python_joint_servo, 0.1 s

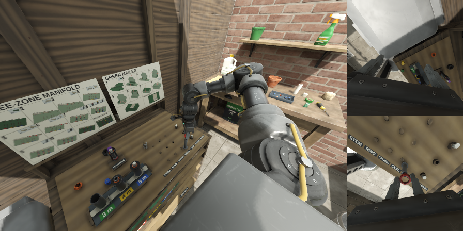R joints 105 62 -122 116 -71 -2 86, 421 -429 143, 0 0 -100, 83 -56 0, 29. L joints 140 46 -132 121 -72 27 -150, 441 352 346, 0 0 -100, 80 -60 0, 110. Torso joints 816. Base. Camera 115 -56 693, 58 -51 -64, -66 -75 0
right.servo_j([1.839, 1.089, -2.132, 2.031, -1.231, -0.030, 1.498])
right.gripper.move(0.029)
left.servo_j([2.451, 0.804, -2.296, 2.105, -1.249, 0.474, -2.625])
left.gripper.move(0.110)
torso.move(0.816)
base.move(0.000, 0.000, 0.000)

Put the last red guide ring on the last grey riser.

right.servo_j([1.825, 1.086, -2.133, 2.029, -1.221, -0.040, 1.499])
right.gripper.move(0.025)
left.servo_j([2.452, 0.804, -2.296, 2.104, -1.249, 0.474, -2.626])
